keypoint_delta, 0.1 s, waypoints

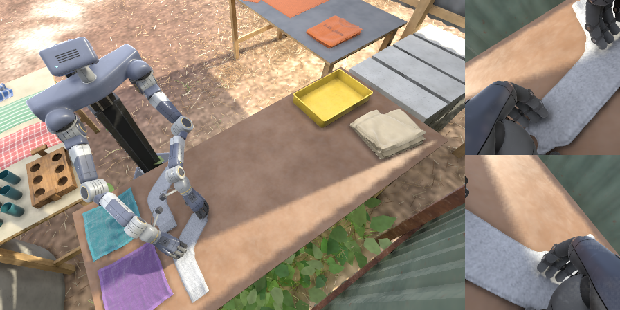R -353 1134 246, 6 100 5, 89 -4 -45, 49, tips 15 15 124, 21 79 125, 4 78 126, -12 79 122, -27 81 109. L -281 1134 398, -4 100 -8, -71 3 70, 48, tips 15 -15 124, 21 -78 126, 4 -79 125, -13 -79 122, -27 -81 109. Base. Camera 1959, -8 84 54, 100 9 0

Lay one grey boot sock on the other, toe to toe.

R500502500495499502503499498t500500500i500500500m500501500r500501500l500500500 L500502500500501499500501499t500500500i500500500m500499500r500500500l500499500 B500500500
